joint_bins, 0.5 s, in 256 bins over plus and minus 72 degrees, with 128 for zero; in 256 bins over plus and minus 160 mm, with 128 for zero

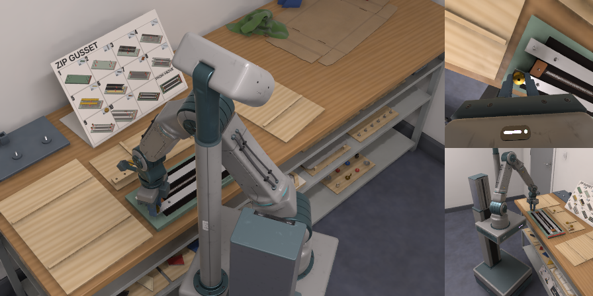R joints -107 26 -27 128 22 30 151, 105 387 46, 1 1 -100, 100 4 1, 25. Torso joints 473. Base. Camera -816 -140 1379, 65 23 -72, 34 -94 0

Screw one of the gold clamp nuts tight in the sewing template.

147 125 151 128 108 126 60 92 128 128 128 128
